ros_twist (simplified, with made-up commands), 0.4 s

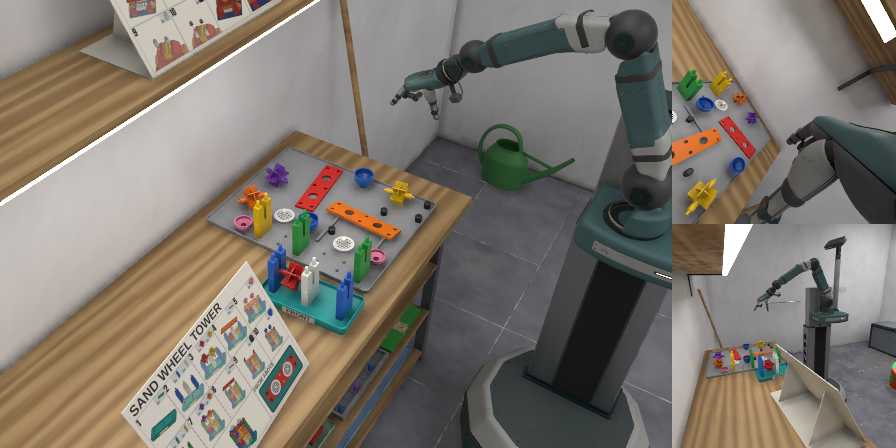R 42 -593 342, -18 -14 -97, 20 -97 10, 72, tips 15 -12 123, 15 106 124, 6 44 74. Base. Camera 1496 87 1332, -64 -40 -66, -55 83 3

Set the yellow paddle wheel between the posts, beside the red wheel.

twist: {linear: {x: 0.000, y: 0.000, z: 0.000}, angular: {x: 0.00, y: 0.00, z: 0.00}}
gripper: {position: 0.072}
thumb: {thumb_x: 0.000, thumb_y: 0.000, thumb_z: 0.000}
index: {index_x: 0.000, index_y: 0.000, index_z: 0.000}
middle: {middle_x: 0.000, middle_y: 0.000, middle_z: 0.000}
cmd_vel: {linear: {x: -0.054, y: 0.000}, angular: {z: 0.014}}
